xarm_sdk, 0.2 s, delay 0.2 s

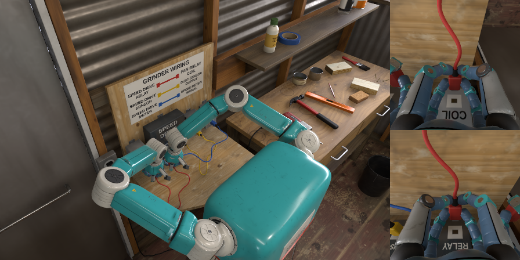R 476 41 946, 24 -1 -97, 73 66 17, 20, tips 0 -13 122, 13 0 122, 0 21 122, -19 0 122. L 484 140 949, 22 -1 -97, -67 72 -16, 20, tips 0 13 122, 12 0 122, 0 -20 122, -20 0 123. Base. Camera -213 553 1964, 52 -51 -68, -70 -72 -1
right.set_servo_cartesian([476.0, 41.3, 945.9, 169.9, 9.3, 130.6])
right.set_gripper_position(133)
right.move_thumb(0.0, -12.6, 122.1)
right.move_index(13.2, 0.0, 121.9)
right.move_middle(0.0, 20.6, 121.9)
right.move_ring(-19.2, 0.0, 122.0)
left.set_servo_cartesian([483.8, 139.6, 948.6, -170.5, 9.0, -135.5])
left.set_gripper_position(136)
left.move_thumb(0.0, 13.2, 121.7)
left.move_index(12.1, 0.0, 122.1)
left.move_middle(0.0, -20.3, 121.9)
left.move_ring(-19.6, 0.0, 122.7)
base.move(0.0, 0.0, 0.0)

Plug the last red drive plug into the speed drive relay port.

right.set_servo_cartesian([517.4, 38.3, 949.6, 170.5, 9.3, 130.7])
right.set_gripper_position(31)
right.move_thumb(0.0, -2.2, 116.8)
right.move_index(-1.8, -3.0, 112.9)
right.move_middle(1.0, 6.6, 114.9)
right.move_ring(-4.2, -3.0, 115.0)
left.set_servo_cartesian([522.0, 137.8, 949.7, -170.6, 9.0, -134.4])
left.set_gripper_position(31)
left.move_thumb(1.0, 4.1, 116.6)
left.move_index(-2.8, 2.0, 114.0)
left.move_middle(3.0, -5.3, 114.9)
left.move_ring(-3.5, 2.0, 115.5)
